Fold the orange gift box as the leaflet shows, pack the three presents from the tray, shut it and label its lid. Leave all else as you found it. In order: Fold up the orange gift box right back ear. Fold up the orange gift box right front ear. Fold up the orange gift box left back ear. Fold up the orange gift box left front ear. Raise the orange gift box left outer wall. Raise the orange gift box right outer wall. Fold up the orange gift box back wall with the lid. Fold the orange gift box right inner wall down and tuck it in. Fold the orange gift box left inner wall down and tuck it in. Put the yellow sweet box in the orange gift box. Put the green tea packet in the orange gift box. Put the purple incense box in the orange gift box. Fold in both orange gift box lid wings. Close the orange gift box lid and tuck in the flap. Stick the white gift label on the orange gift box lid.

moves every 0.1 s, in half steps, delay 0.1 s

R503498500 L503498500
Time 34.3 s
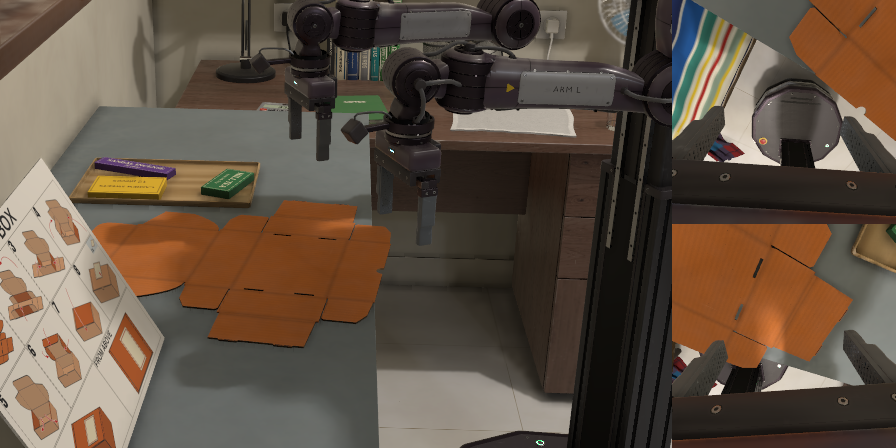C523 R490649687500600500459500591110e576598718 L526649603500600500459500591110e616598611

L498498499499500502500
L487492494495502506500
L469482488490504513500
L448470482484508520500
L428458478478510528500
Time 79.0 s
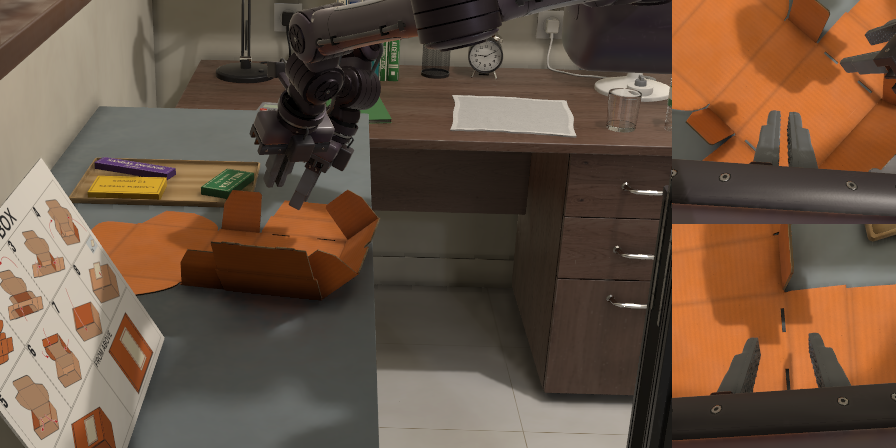C523 R487669677458591499518509598052e547574742 L478648641473589538591511540000e534559556

R518512558503500500507 L508526529497534508500
R518514558 L506530528496534505500
R518516558501500498508 L506538528496536505500
R516516557 L509544527497536508500
R516516554502500501504 L510548526497534508500
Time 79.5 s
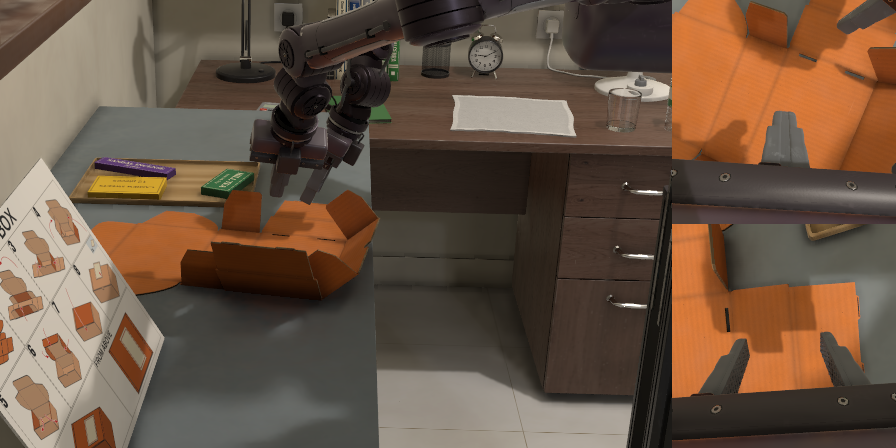C523 R491672693459591501518507598069e554572752 L479657649482589542598517506000e530562565

R517514547e518494522 L508552522496530505500
R513512538 L509558517498526503500
R507512526 L507556511498516503500
R507518513 L505550504499508502500
R503520505 L503544500
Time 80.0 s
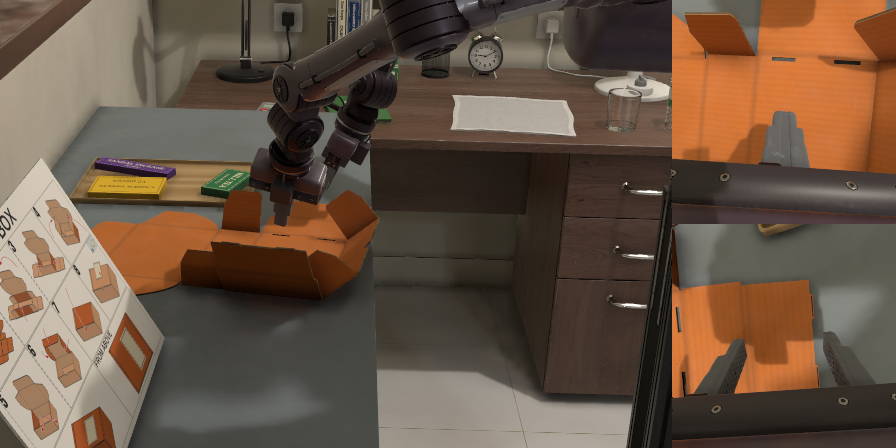C523 R495677704458591501518507598073e558571757 L480672655489590543596520483000e528569575

R503520500500500500503 L501542498
R502518494 L503542500
R501518496 L501540498
R501514496 L502534497e503518522
R501510496 L502528497
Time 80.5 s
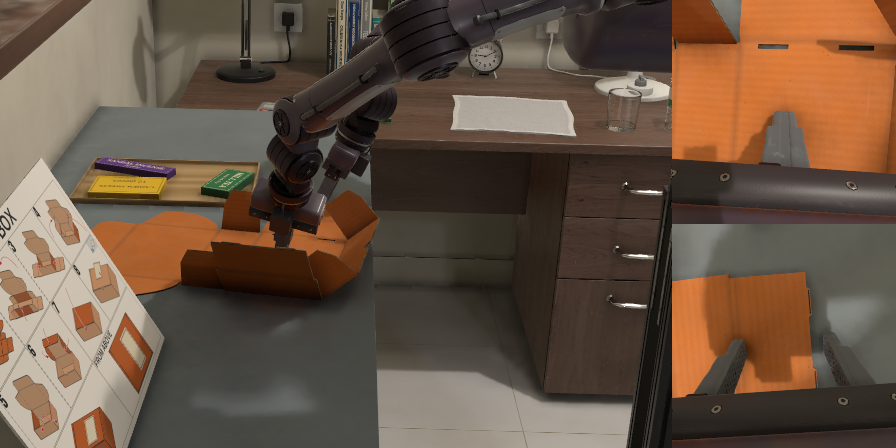C523 R495682704458591501518507598073e558574755 L480682655489589544596521482000e529575579

L504530495
hold
R500508500500500497500
hold
hold
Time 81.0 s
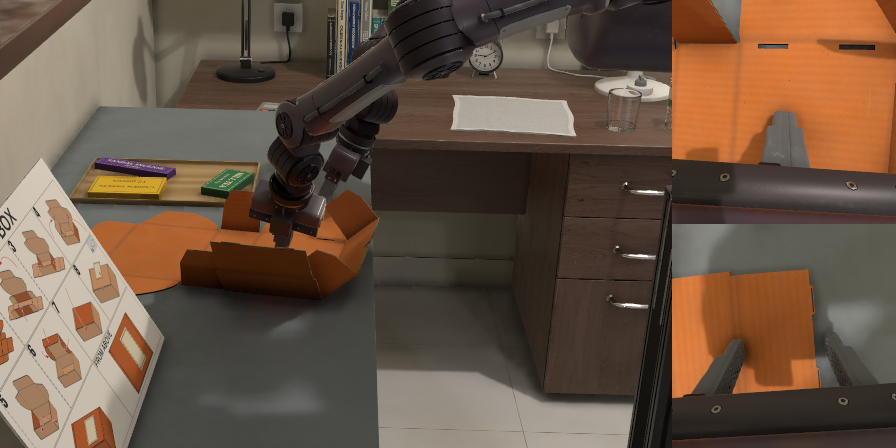C523 R495682703458591502518506598076e557574754 L480682655488589545596521482000e529575580

hold
R501508496
R501508493
R500508484
R499508479
R499506476
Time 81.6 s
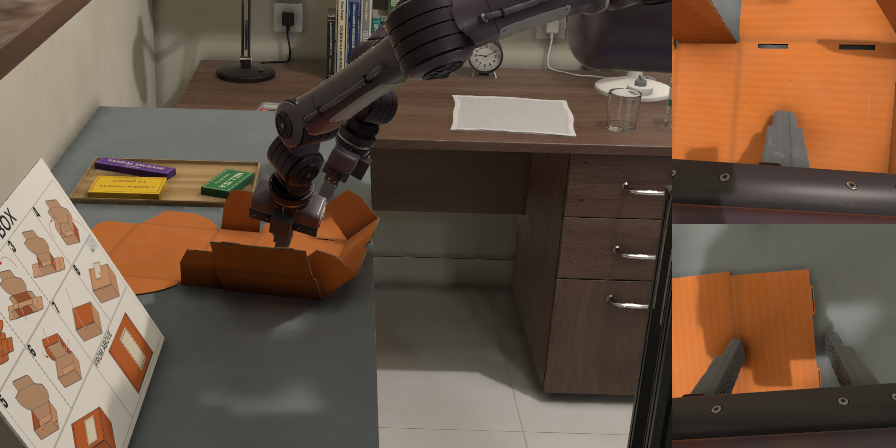C523 R495682703458591504519505598077e556575753 L480682655488589544596521482000e529575580

R497506478 L504530498
R497500482493498499500e497494500
R498490486489498501500
R498478486486500502500
R497466485483500502500
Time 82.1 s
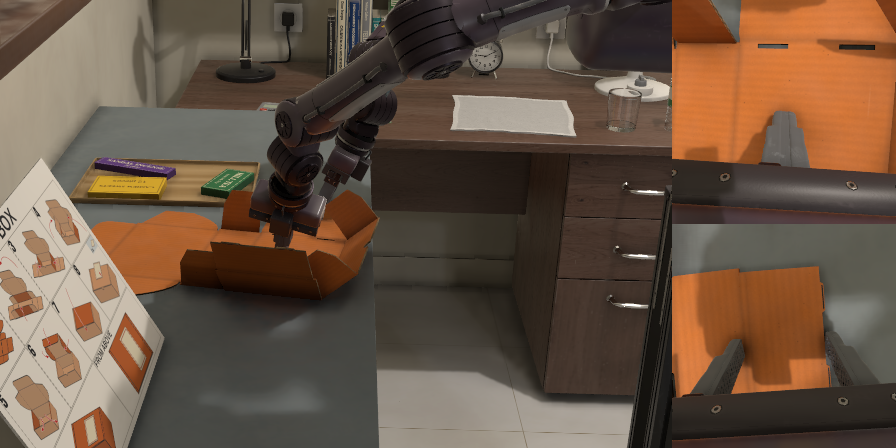C523 R495681701458591501518507598077e556574754 L480682655489589544596521482000e529575580

R496458479476498504500
R496452473472498506500
R493452464473498504500
R492458458476498504485
R496478463482498503500e507492508
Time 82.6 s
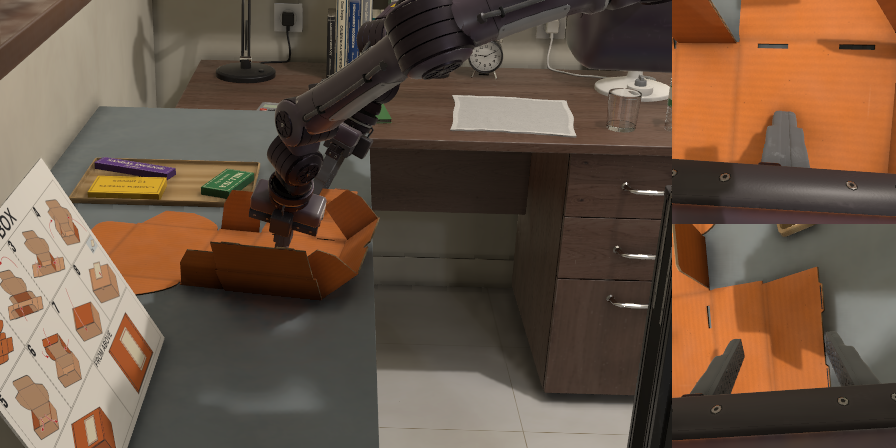C523 R494670698456588485518525595077e563570762 L480682655488589544596521482000e529575580

R499500479489500501474
R501510498
R507514508
R505510507500500500500
hold
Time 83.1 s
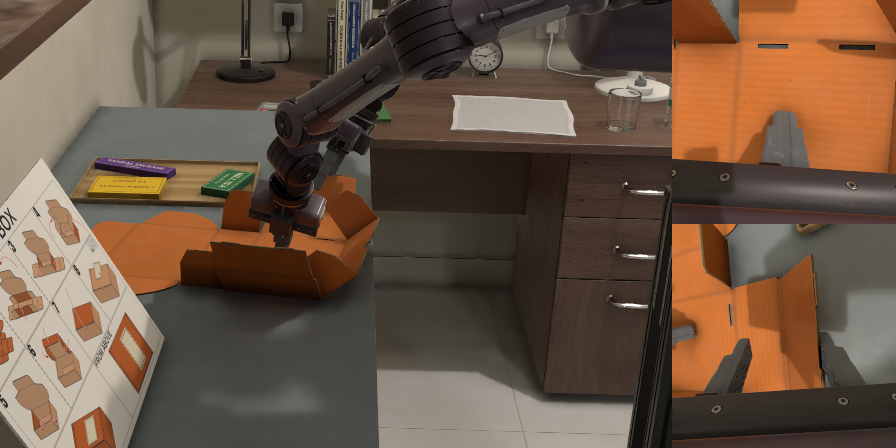C523 R494670696454587480517531593051e564570762 L480682655489589544596521482000e529575580

hold
R502502494498500499460
R502502494498500499460
R502502494500500500464
hold
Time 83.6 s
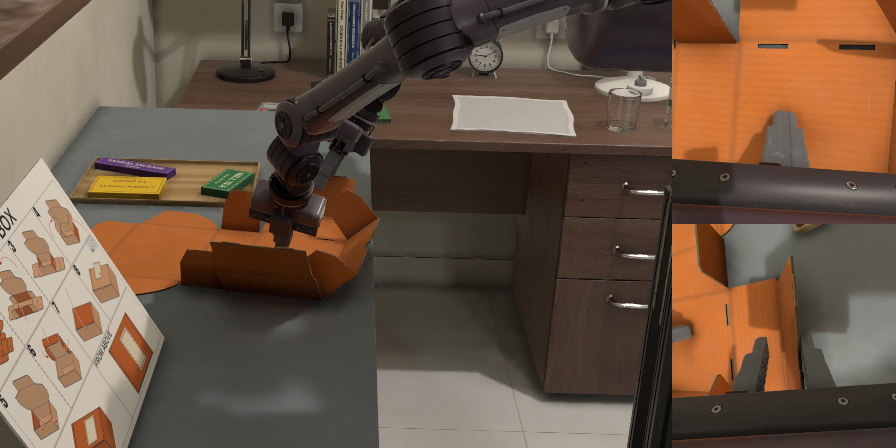C523 R495671696455587480517531593015e564570762 L480682655489589544596521482000e529575580

hold
hold
hold
R499504507501500498500
hold
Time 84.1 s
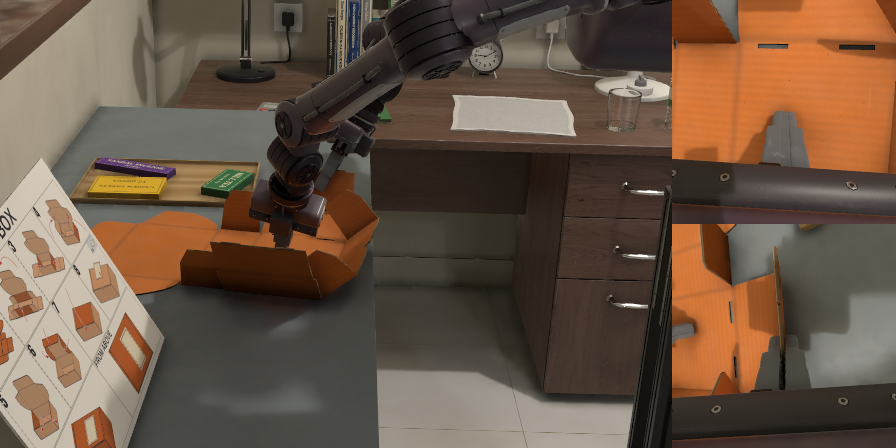C523 R495670695454586479517532593003e564570762 L480682655489589544596521482000e529575580

hold
R500492503504500498500
R498482499
R496470492507500498500
R495458483510500497500
